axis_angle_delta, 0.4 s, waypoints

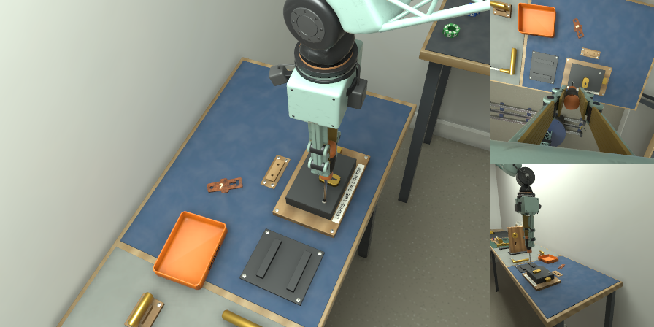R 890 -159 215, 1 0 -100, 7 -100 0, 32. Camera 683 346 990, 35 -46 -82, -88 -45 -13

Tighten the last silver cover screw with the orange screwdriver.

position: 0.0 0.1 0.7; rotation: 0.00 0.00 1.00 31.2; gripper: 0.0
